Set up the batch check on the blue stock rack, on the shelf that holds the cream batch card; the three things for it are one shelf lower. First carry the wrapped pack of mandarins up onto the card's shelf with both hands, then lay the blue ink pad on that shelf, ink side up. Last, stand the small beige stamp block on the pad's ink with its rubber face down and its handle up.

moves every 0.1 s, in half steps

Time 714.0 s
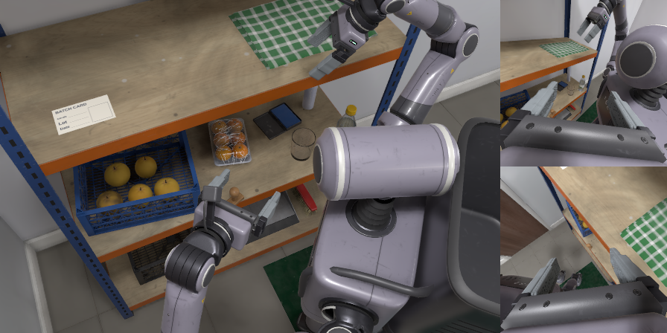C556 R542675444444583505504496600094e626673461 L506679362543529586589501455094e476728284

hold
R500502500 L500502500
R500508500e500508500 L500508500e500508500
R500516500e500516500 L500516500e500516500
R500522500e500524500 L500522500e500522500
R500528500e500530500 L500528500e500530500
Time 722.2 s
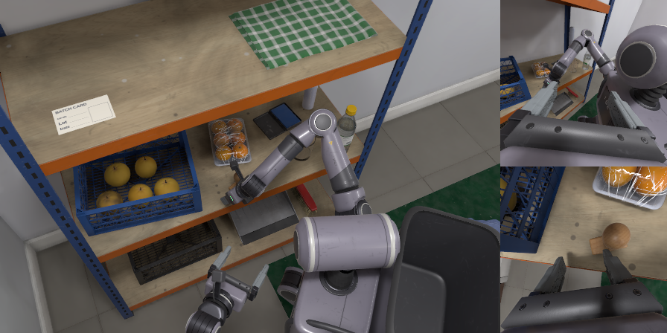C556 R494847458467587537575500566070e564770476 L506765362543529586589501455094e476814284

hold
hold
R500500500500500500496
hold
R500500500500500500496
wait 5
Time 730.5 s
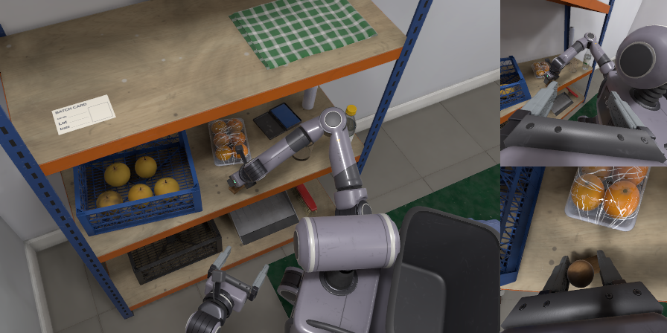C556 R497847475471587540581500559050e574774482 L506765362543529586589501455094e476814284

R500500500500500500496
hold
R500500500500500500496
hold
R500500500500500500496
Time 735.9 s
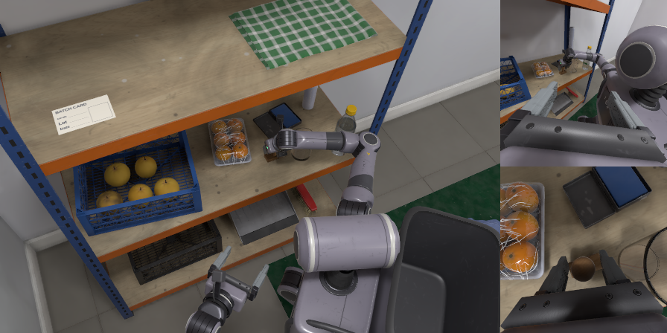C556 R532844509486587548596500528058e610813488 L506765362543529586589501455094e476814284

R500440481 L499502503499498498500
R497430479503498501500 L499506510498496497500
R488430484505496501500 L496514521497494490500
R476436491508496502500 L493522535493490485500
R464450503510496501500 L489530548492484479500
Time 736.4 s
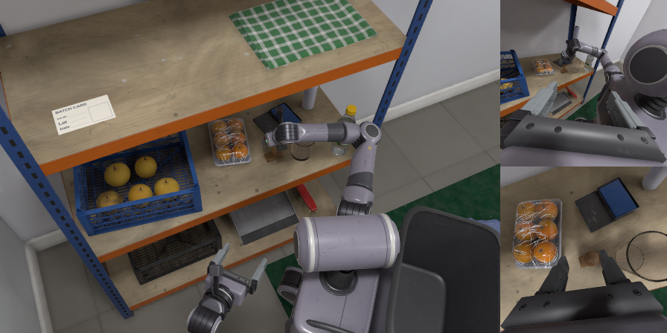C556 R529827505484584552595500530058e608800488 L505768368540528587591492460094e476815284

R455466515508494502500 L488538558489480474500
R451486532 L485544565487478471500
R451498543498496504500 L485546568489478469500
R452506552496498505500e469476500 L485548568489476469500
R457512556494502506500 L485548568489476469500
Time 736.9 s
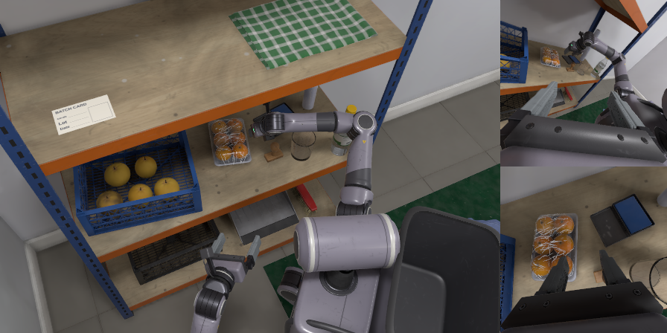C556 R517825514481583552594502533058e600785487 L501780385530528591592465481094e476819287

R460514557494504506500 L484550566489478469500
R461512556495504508500 L483552564490478468500
R460510554498504508496 L483552564490478468489
R462508553498504508500 L483552564490478468500
R463504550499504505500 L481556565490478468500
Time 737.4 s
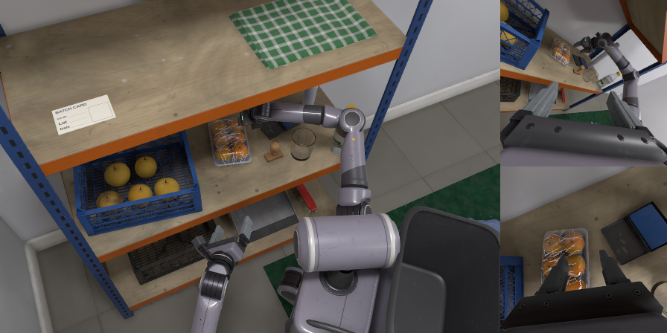C556 R506827528478584549595508529055e590781487 L497794402520529594579439502083e476822294

R462502549499504505500 L481558565489478467500
R461500547500504507500 L480558563490478468500
R461500547501504506500 L480560563492478467500
R462502546502502503500 L479560562492478467500
R461506544502502503500 L479562562492478467500
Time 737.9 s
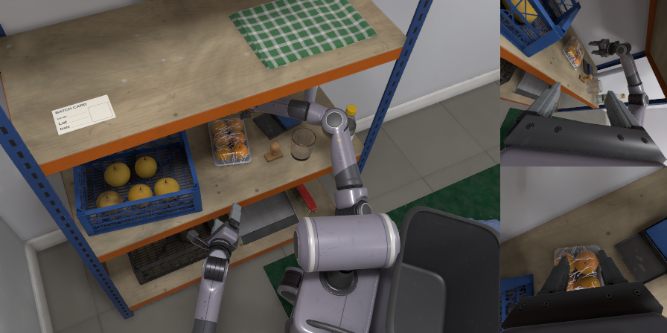C556 R496828541476583550596512526054e577779485 L492809418511532594556420521083e478829304

R466514541 L481558558491478470500
R468518536 L483552552493482474500
R475520529 L487538540495486480500
R481518523 L491530528496490486500
R489512513499500498500 L495516515498494492500
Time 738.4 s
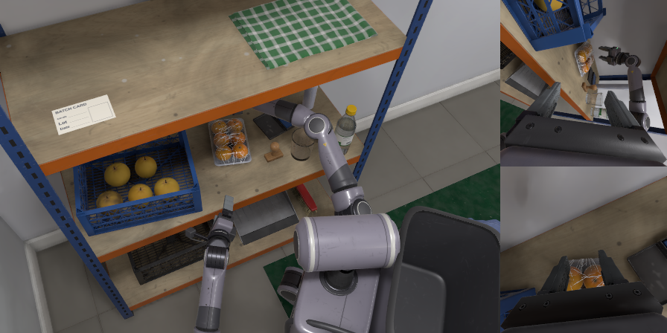C556 R490832548476583550596513525054e564783483 L488820429505535594536412531083e482834313

R494504506
hold
hold
hold
R500510507
R498522515
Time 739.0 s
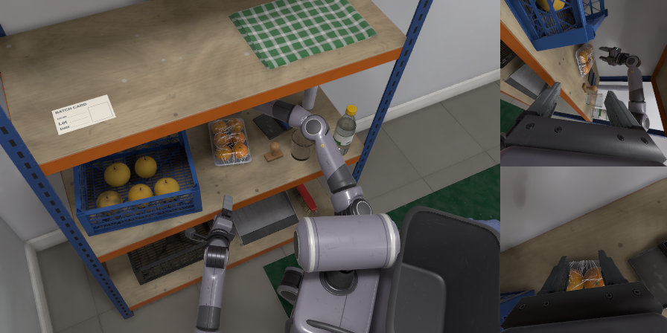C556 R489834550476584549596512525054e562784482 L488821430505535593535412531083e482834314

R497538523
R497546525
R496550524 L501500502
R497548514
R500536507503500501500e470490481
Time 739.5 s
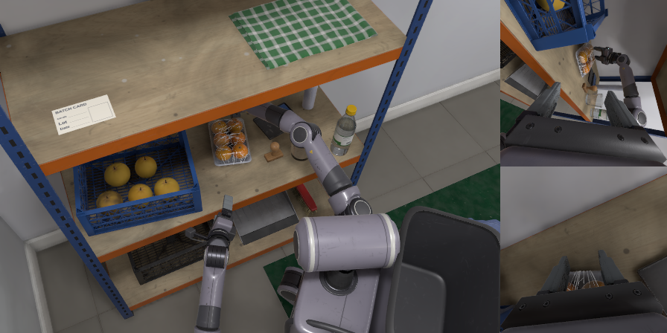C556 R488845555476584549596512526054e554789480 L488821430505535593535412531083e482834314

R503534498
R500524484
R497518467498498497500
R490508452498494492500
R485508437496488489500
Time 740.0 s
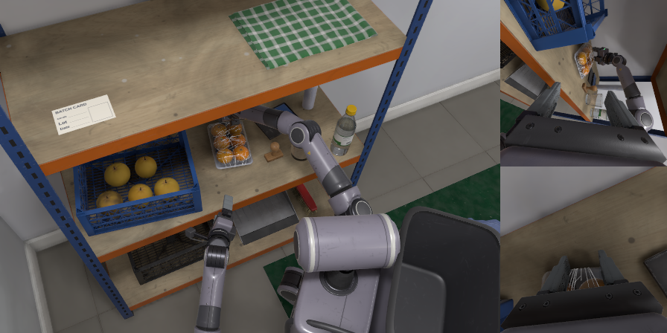C556 R487849548477584549596510528054e553784478 L488821430505535593535412531083e482834314

R487512431495486487500
R488514426495486487500e505478497
R491514426495486487500e514482501
R492514428497484490500e515484502
R492514425498482492500e521484504
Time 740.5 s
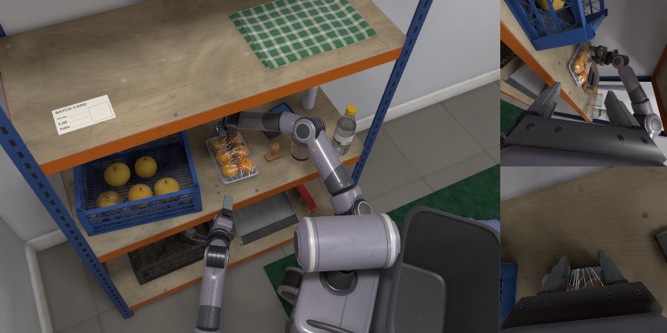C556 R483850531478586545592503540054e555778476 L488821430505535593535412531083e482834314

R495514421497480495500e523482503
R499512421495480496500e525482503
R501512420495478496500e526486505
R505512422498480497500e526486505
R508510423499480498500e523486503
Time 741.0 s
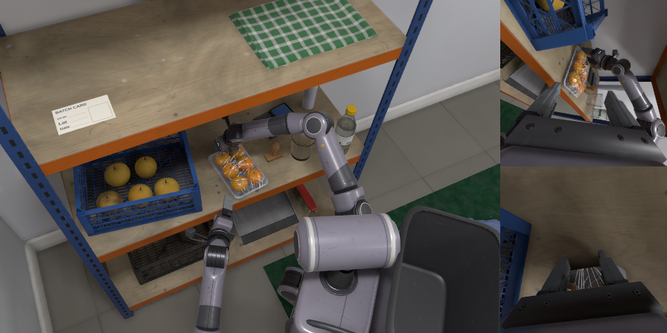C556 R483850515472587541585503553054e562773477 L488821430505535593535412531083e482834314

R510510424498480497500e526494508
R511510426498480497500e526498508
R511510437499482498500
R510510450498486497500
R509510469498492497500
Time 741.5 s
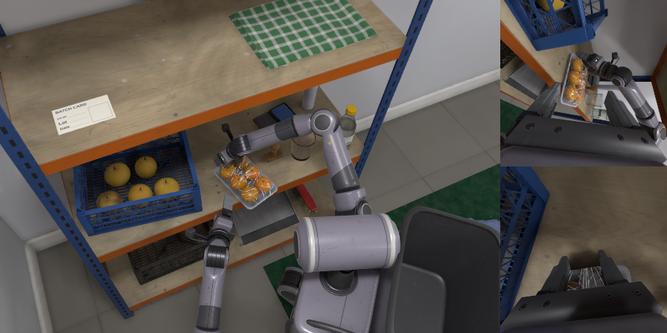C556 R484850499466587536575502566054e567771478 L488821430505535593535412531083e482835314

hold
hold
hold
hold
R506508494
R508506493
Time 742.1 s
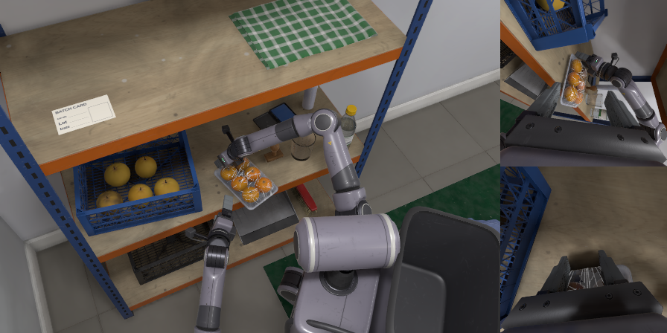C556 R485850498466587536575502566054e567770478 L488821430505535593535412531083e482835314

R510504489
R511502487
R511498487
R509492488
R505478492
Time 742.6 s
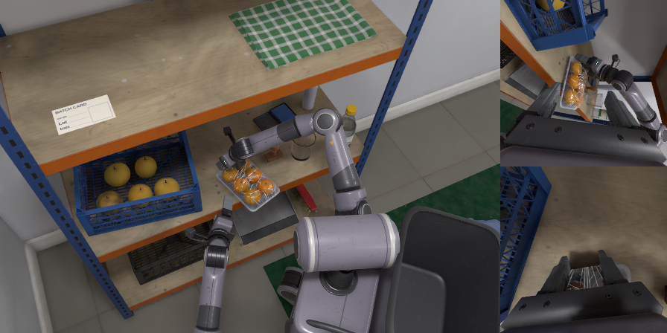C556 R487849495466587536575502567054e569769478 L488821430505535593535412531083e482835314

R501460497
R501438502499500503500 L499500503
R504428500497502507500 L500504507
R515426493494504513500 L504506514
R525430487491506517500 L504510523
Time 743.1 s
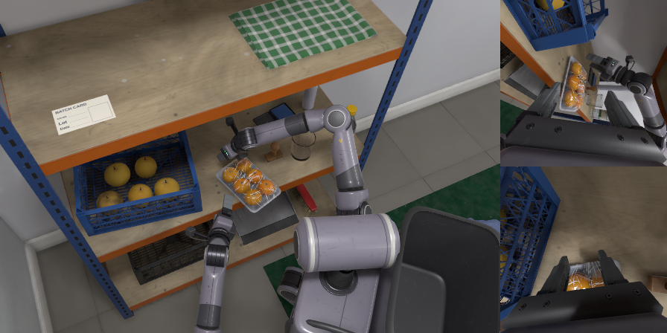C556 R488834494463586534575507565054e577765477 L488821431505535593535412531083e482835315

R541440482487508524500 L505514532500502500500
R549454477484510528500 L504518535
R552470474481508530500 L507518538
R549478473478506530529e599584529 L506516536
R537488480481504523500e574588526 L505512527
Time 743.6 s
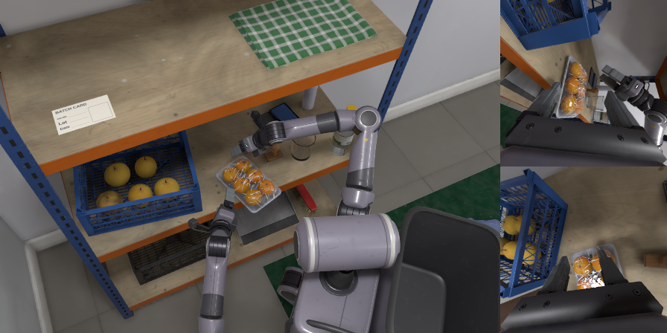C556 R500823488444579524574535557054e603775483 L490825440506535593536412531083e485835323

R525494487488502514500e546576519 L503508517
R519498493492502510500e528576516 L500506512
R516498492492500510500e517608520 L500506512
R515498491492500510500e492654521 L500506512
R517498490488500512500e470688509 L503506512
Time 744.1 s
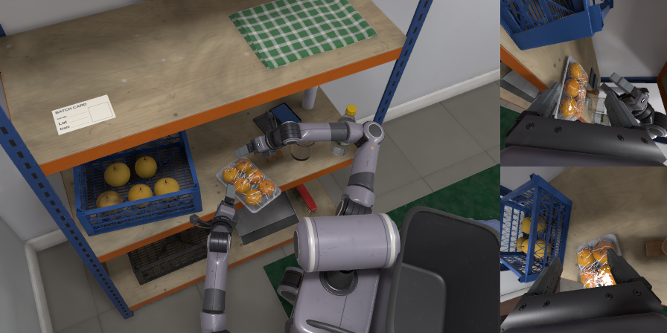C556 R506821485435574517569549553083e609803488 L490827444506535593535412531083e486835326

R525502492484500516500 L503506517
R533504492483500522500 L502508520502500499500
R539510495483500526500 L503508521
R542516496483502529500 L504510523
R543524498482504532500 L504508526
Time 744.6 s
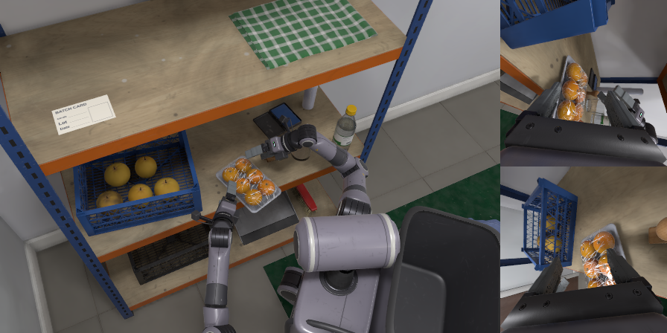C556 R513823483422563507558567546083e606844478 L491829449506535594535411530083e488835330

R539530500483504534500 L502508527
R533534501486506532500 L504506526
R526534501489506528500 L504506526
R518526499491506520500 L502506520
R512520500494504513500 L502504515
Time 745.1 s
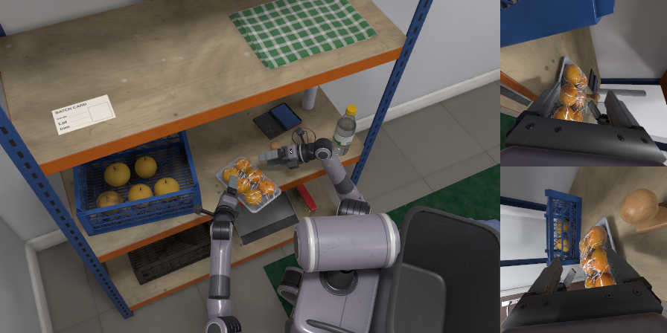C556 R522831483408539504538587532083e609867455 L492831456506535594535412531083e491834335

R504510500497502507500 L501500509
L500500504
hold
hold
R498508504 L498510501500498500500
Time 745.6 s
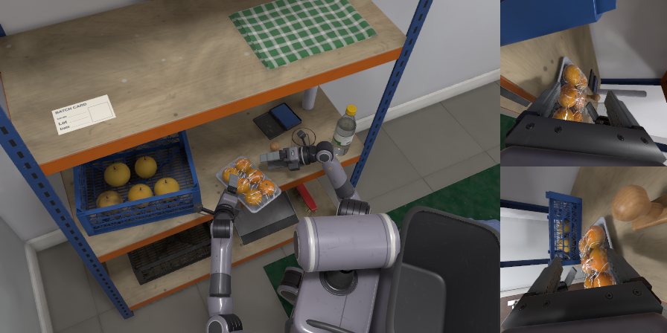C556 R522832483407536504536588531083e610868452 L492831457506535594535412530083e492834336

R495518508500498500500 L499522503
R494532513500496500500 L500540507500496500500
R492540514500496500500 L501550509500496500500
R490542511 L503552510500496500500
R489538504500498500500 L505544509
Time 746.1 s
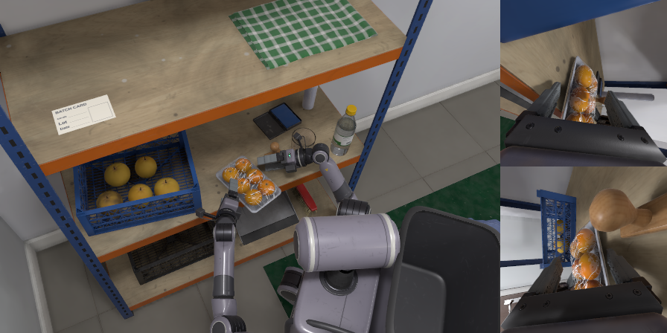C556 R520841486407536502535588532083e610870448 L492842459503535594534412532083e494838337

R492530498 L508532509
R491524493 L508526509
R490518492 L508522509
R490522492 L509526511
hold
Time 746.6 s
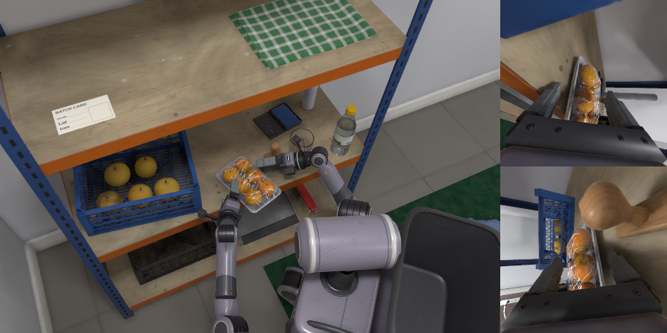C556 R519843485407535503534588534082e610871446 L493844459502534594536412531082e496840337

R489522493 L509526511498500497500
hold
hold
R483512487 L512514512
R477504481 L514506515
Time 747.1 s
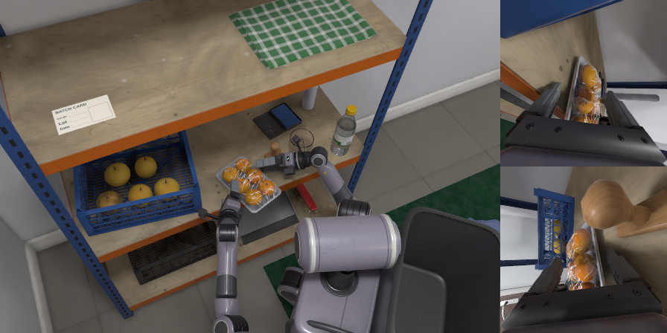C556 R519843485407537503536587534083e610871446 L493844460501536593536413533083e496840338

R471504475 L517504517
R473502479495498503497 L516504516502502496497
R478504483 L513504513502502496500
R482504485 L512504512
R478504483495498503500 L512504512
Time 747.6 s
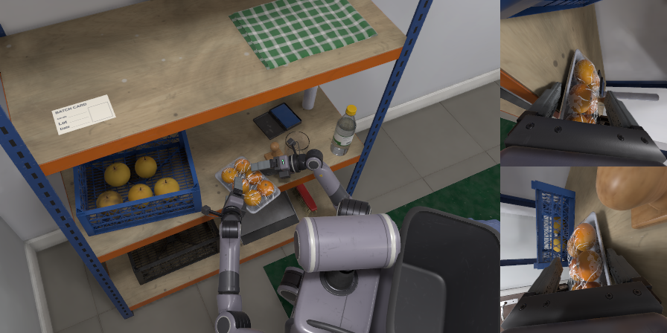C556 R514843481407538503536587534082e608872447 L496844463503535594535412532080e498839340

R479504485 L508504509e499492505
R488500491494500506497 L506502506500500500497e497490502
hold
R489498490497498507497 L508498505502500499497
hold
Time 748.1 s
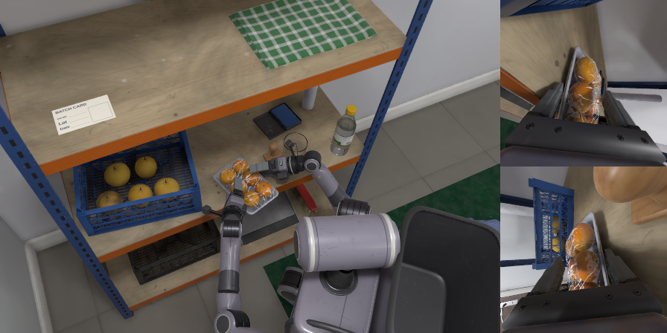C556 R513844480408538503537587533075e607872446 L496845463501536593535413534074e497838340

R490496492496498505497 L508496505503502498497
hold
R493494492496498505497 L510494505503502498497
hold
R493494492497498507497 L511492507505502497497
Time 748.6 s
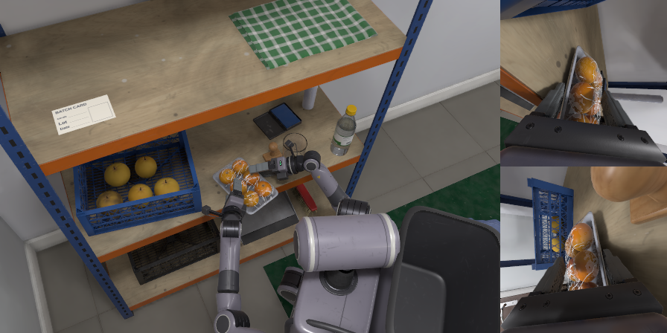C556 R513844480408538503537587532068e607872447 L496846463501537593535413534067e497838340

hold
R495494491496496505497 L513490506505502497497
hold
R495494491498498504497 L513488506505502497497
hold
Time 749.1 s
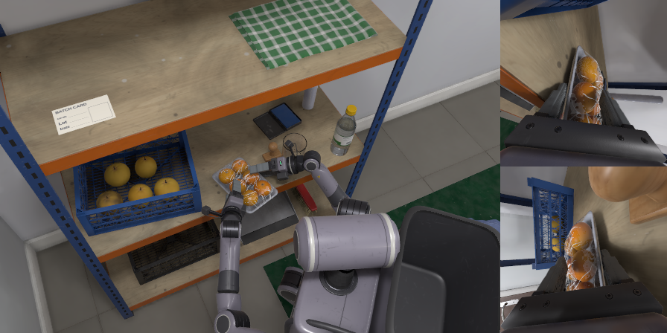C556 R513844480408538502537587532064e607872446 L495846463501537593535413534062e497838340

R493492492499498505497 L513488506505504497497
hold
hold
hold
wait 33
R495488491 L515484505
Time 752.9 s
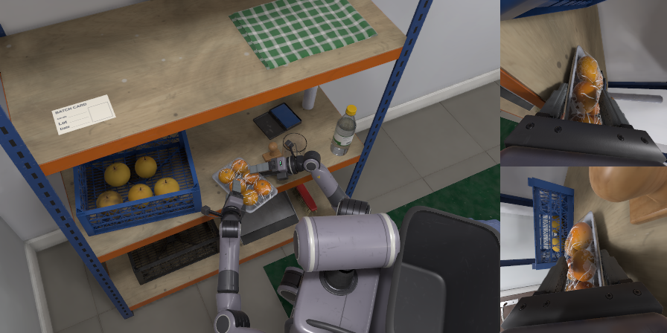C556 R513844480407538502536587533062e607872446 L495846463502537593535413534060e497838340

R492478491 L512474504
R492464491 L511460503
R491452489 L511448503
R491450489 L511444503
R491456489 L511452503
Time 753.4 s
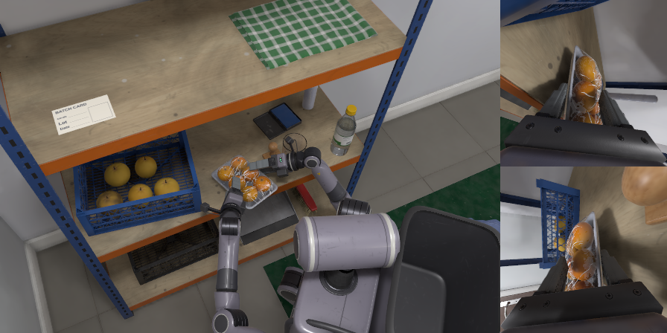C556 R512837479407538502536587533062e605870452 L495839462502537593535413534060e496835340

R492470491498498504497 L512466504
R493482492 L513478506
hold
hold
hold
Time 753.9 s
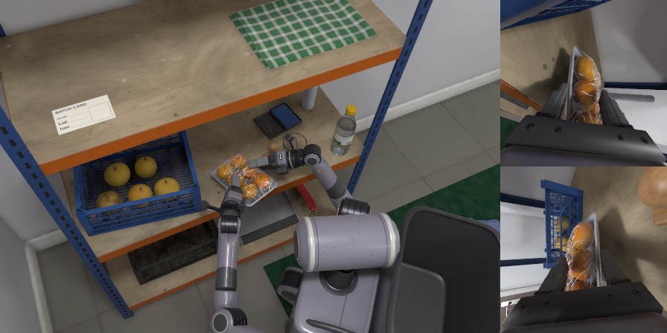C556 R512835479408538502537587533060e604869454 L495836462501537593535413534060e495834341

R495490491
hold
hold
hold
hold
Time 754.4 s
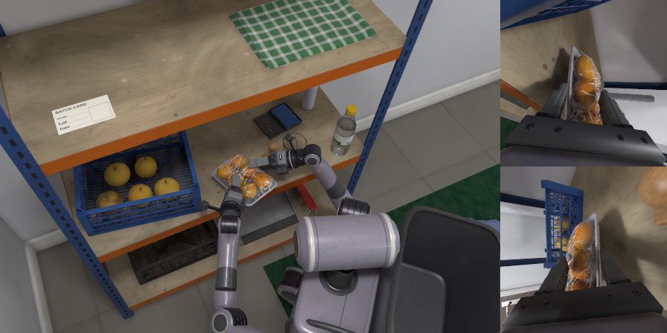C556 R512834479408538502537587533060e604868454 L495836462502537593535413534060e495834341

hold
hold
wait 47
R497482495 L511476503
R500468496 L509462499
R500448496499498505497 L509442499504502500500
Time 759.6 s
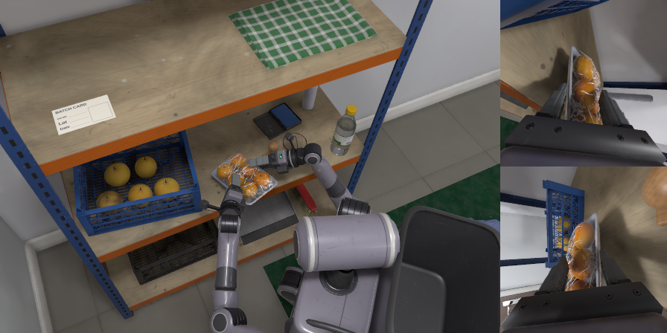C556 R512833479407538502536587532059e603868456 L495835462502537593535412534060e495833341

R502432492498496504496 L511430496504500500500
R509414488498494504500 L522414489504496500500
R515402482500492504500 L531402481504494500500
R522398475500488504500 L538394475503490501497e482446501
R525398468499486503500 L543394467502488499500e478432499
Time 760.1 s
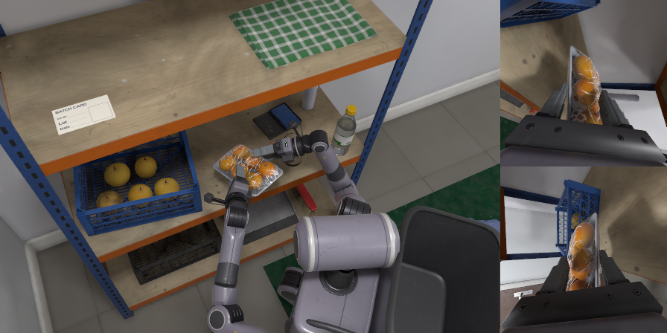C556 R515815477407537498534588534056e599857470 L498817459498536593533412535060e492824342

R521404462499484503500 L541400459504488500500e482440497
R509406453499486503500 L529404452504490500500e480444486
R493414441499488503500 L510412443504492500496e472436473
R477420430499490503497e494406548 L493418434504494500509
R462424420498492504500e507390543 L479424426503496501497
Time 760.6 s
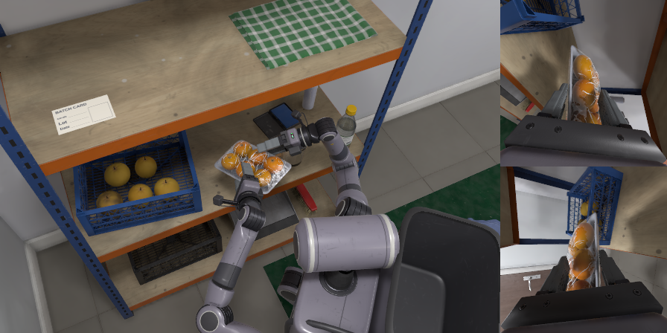C556 R517792465408538487531587537056e597835485 L502793444486536592528412539057e485809336

R455426417499492505500e530364534 L473428423503496501496
R463448431498494504500e551366519 L477448439503498501509
R474460448498494504500 L488462456
R481470460e583360476 L491468466503500501500
R480468463e576354459 L492470467503500501497
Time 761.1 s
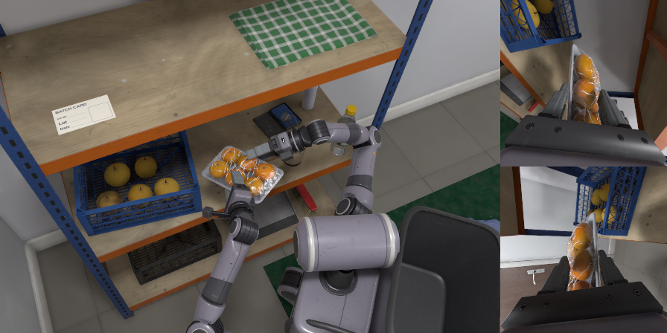C556 R509781451409538483529587539054e611800487 L495782430483536592527412539056e480804325

R476466452498496504500e545364454 L486470457503498501500
R463464431498492504500e505374457 L477466434503496501500
R454468408498490504500 L470468411503492501500
R449476395498488504500 L465478400503490501500
R454484397498486504500 L469490402503490501500
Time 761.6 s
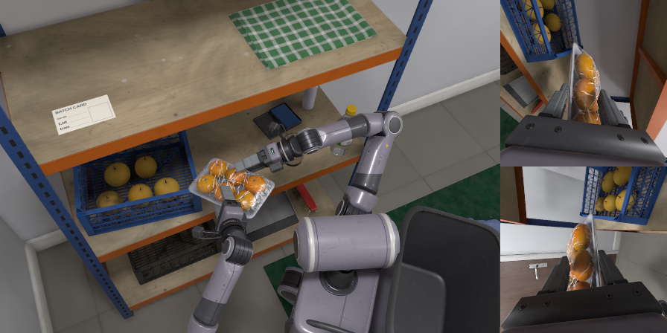C556 R499774433410537478526588540054e613767475 L487775411477536591524412541055e476803312

R458490404498486504500 L473494412503492501500
R466490420498488504500 L478496429501494502500
R477492442 L487496452501496502496
R486492462498494504500 L495496473501498502509
R494490478 L501496490
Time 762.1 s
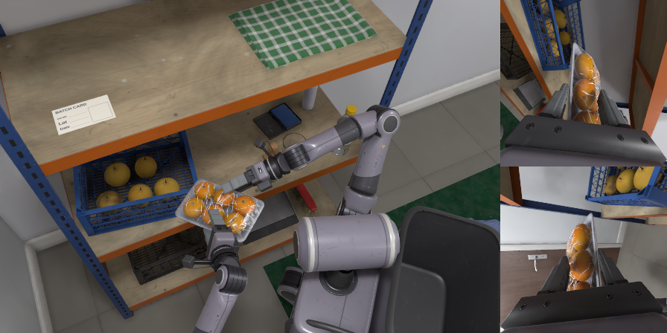C556 R492774416412537471523588542054e604751465 L481775393471536589522412542055e474806298

hold
hold
L507494503503500501500
hold
hold
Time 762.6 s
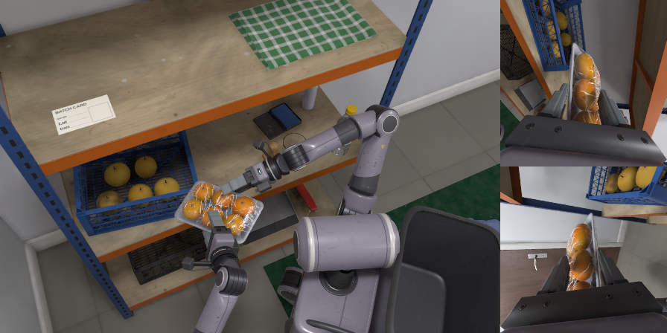C556 R491774416412537471523588542054e604751465 L481775393470536589521412543056e475806297

hold
R500490493
R500486493 L506490506
R500478493e498488504 L506482506e500490507
R500470493e498476501 L505472504e500480507
R499462491e499466498 L507466503e500472504
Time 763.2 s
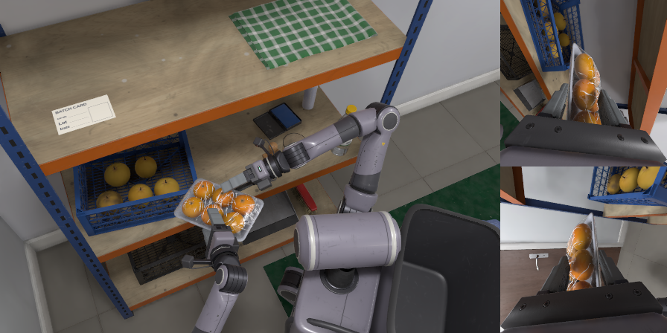C556 R491772416412537471523588542054e603749465 L481772393470536589521412543056e474803298

R500458493e499462498 L507460503e499466503
R500448493e500456500 L508452505e499456503
R500442493e500454500 L506444506e500450504
R500438493e498458501 L505440504e501448506
R500440493e498458501 L505444504e500452507
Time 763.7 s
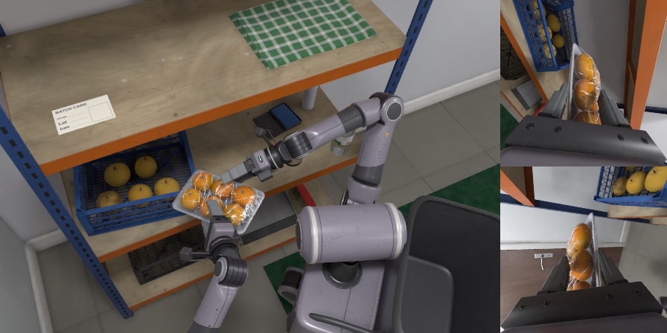C556 R491759416412537471523588542054e603739465 L481759393470536588521412543056e474792298

R500442493e498456501 L507446503503502501500e500452504
R500446493e499454498 L507450503e499456503
R500448493e499454498 L505450504e499456503
R500448493e501454497 L506452506e499456503
R500448493e499456498 L506450506e500456504
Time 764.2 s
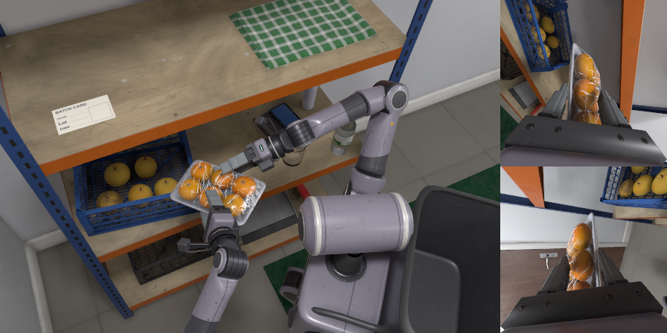C556 R491747416412537471523588542054e603727466 L481747393471536589521412543056e475780298

R500448493e499454498 L507452503e499456503
R500448493e499454498 L507450503e499456503
R500446493e499454498 L507450503e499454503
R500448493e499454498 L507450503e500456504
R500446493e499452498 L507448503e500454504
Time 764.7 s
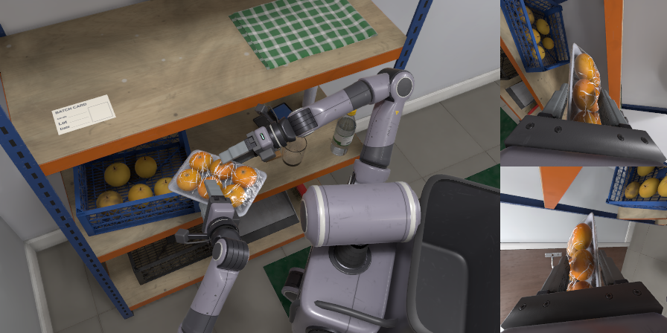C556 R491736416412537471523588542054e603716466 L481737393470536588521412543056e475768298

R499444494e499452498 L506448506e500452504
R499446494e501452497 L506448506e499454503
R500446493e501454497 L508450505e499454503
R500448493e501454497 L507452503e499458503
R500446493e499454498 L507450503e499456503
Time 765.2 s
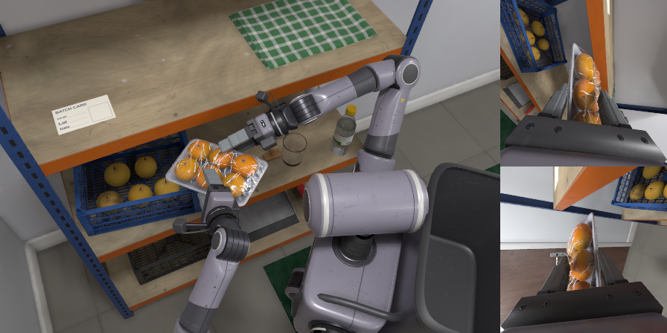C556 R491723416412537471523588542054e603704466 L481724393470536589521412543056e475756298

R500446493e499454498 L507448503e500456504
R500448493e501454497 L507450503e499456503
R500448493e501454497 L508452505e499456503
R500448493e499454498 L508452505e501456502
R500444493e499454498 L507448503e499454503
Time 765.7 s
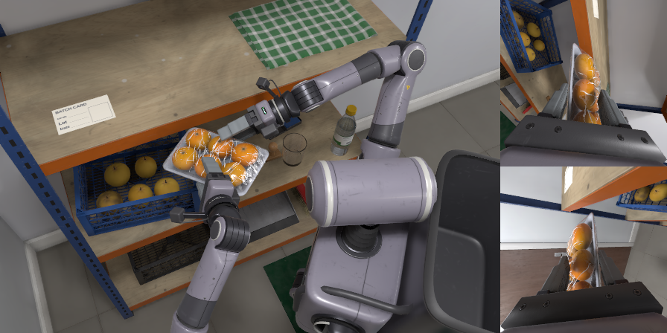C556 R491712416412537471523588542054e603692466 L481712393470536588521412543056e475745298

R500448493e499454498 L507450503e499456503
R500448493e499452498 L507450503e499456503
R500446493e499452498 L508450505e499454503
R500444493e501452497 L508448505e499454503
R500446493e501454497 L508450505e499456503
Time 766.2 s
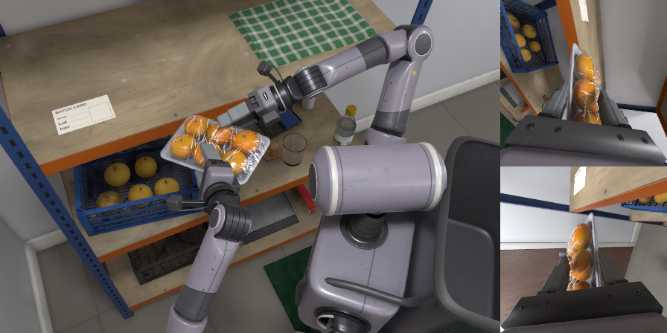C556 R491700416412537471523588542054e603680466 L481700393470536588521412543056e475733298

R500448493e501454497 L507450503e499456503
R500450493e501454497 L507454503e499458503
R500456493e500452496 L507458503e500462500
R500462493e501454495 L507466503e500468500
R500470493e501466495 L507474503e500476500
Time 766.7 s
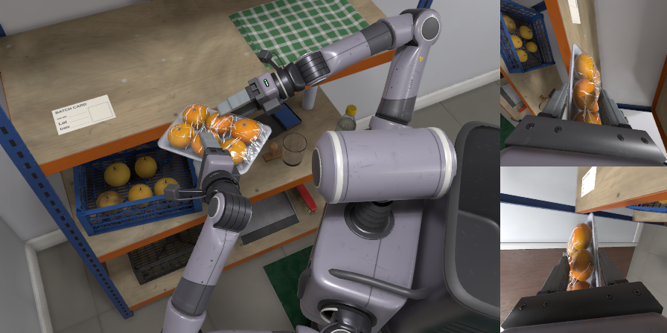C556 R491690416412537471523588542054e603668465 L481691393470536589521412543056e474723298

R500480493e500484496 L508482505
hold
hold
hold
R499490494 L505492504
R491492501499494503500 L502494511503498501500
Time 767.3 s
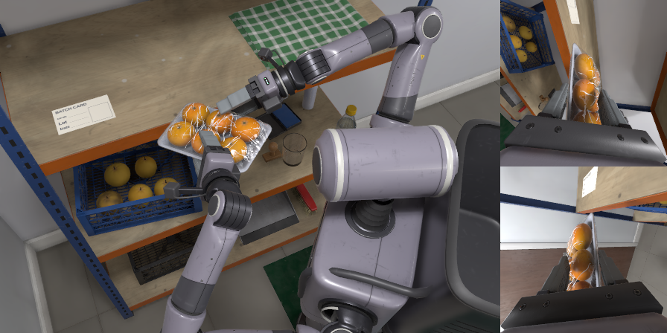C556 R491689416412537471523588542054e603667465 L481690393470536588521412543056e474721298

R481494511499490503500 L493498520503494501500
R466498530497486502500 L483500538503490501500
R453500547497484502500 L472502554503488501500
R443502565498484504500 L461502570503486501500
R436502576498486504500 L454504583503488501500
